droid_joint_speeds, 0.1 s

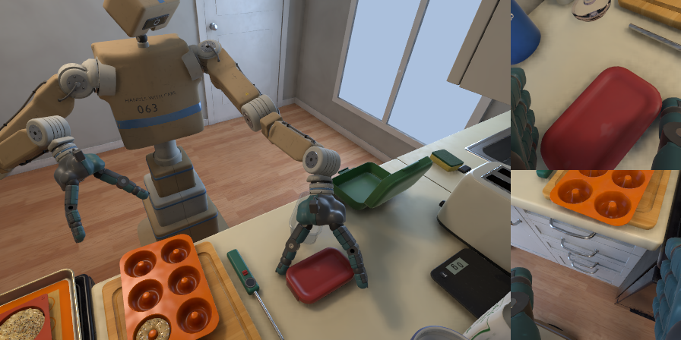R joints 11 58 141 -126 78 -62, 493 -256 85, 67 28 -69, 36 -93 -3, 156, tips 0 -96 181, 43 93 184, 14 93 184, -14 93 184, -43 93 184. L joints 71 18 29 44 -56 35, 893 153 46, 63 -40 -67, -69 -68 -25, 156, tips 0 97 180, 43 -93 183, 14 -93 183, -14 -93 183, -43 -93 183. Torso joints 463. Camera 1147 -177 660, -68 39 -63, 49 87 1

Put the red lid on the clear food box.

[0.00, 0.00, 0.00, 0.00, 0.00, 0.00, 0.00, 0.000, 0.000, 0.000, 0.000, 0.000, 0.000, 0.000, 0.000, 0.000, 0.000, 0.000, 0.000, 0.000, 0.000, 0.000, -0.30, -0.13, 0.69, -0.61, -0.06, 0.95, 0.00, 0.000, 0.000, 0.000, 0.000, 0.000, 0.000, 0.000, 0.000, 0.000, 0.000, 0.000, 0.000, 0.000, 0.000, 0.000, 0.000]
